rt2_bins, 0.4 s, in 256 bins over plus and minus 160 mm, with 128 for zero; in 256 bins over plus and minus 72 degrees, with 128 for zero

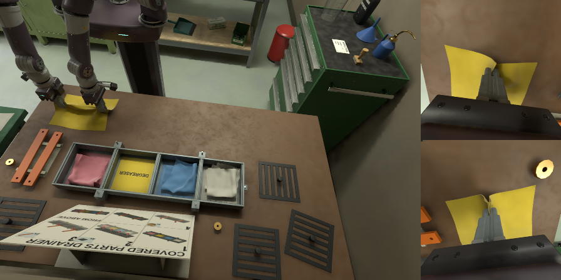R 437 -169 36, 0 0 -100, -100 0 0, 2. L 433 10 37, 0 0 -100, 100 0 0, 3. Base. Camera 1020 488 812, -53 2 -85, -9 99 8

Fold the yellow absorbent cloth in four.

0 127 130 152 128 128 128 251 127 130 152 128 128 128 254 128 128 128
